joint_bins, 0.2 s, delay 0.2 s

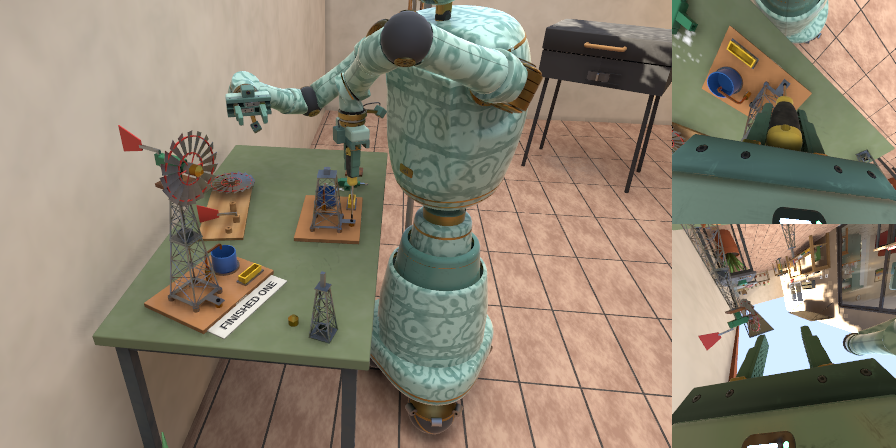R joints 42 38 -24 101 -83 63 107, 538 -114 307, 25 97 -7, -97 25 0, 46. L joints 124 6 -118 120 121 -67 114, 329 4 179, -1 0 -100, 15 99 0, 33. Torso joints 298. Base. Camera 939 1034 729, -41 -75 -51, -88 48 0

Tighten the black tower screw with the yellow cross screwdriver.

128 128 128 128 128 128 128 108 120 132 132 129 122 121 98 53 128 128 128 128
